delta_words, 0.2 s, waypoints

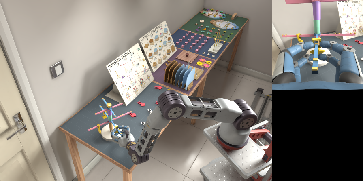R -113 1152 989, -55 11 83, 83 1 55, 15, tips 18 -17 130, 18 14 131, -18 8 128, -18 -8 128. Base. Camera 2047, 0 64 76, 100 0 0

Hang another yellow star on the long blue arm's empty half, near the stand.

R down 5 close 15t500503498i500495498m500501501r500499501 B500500500
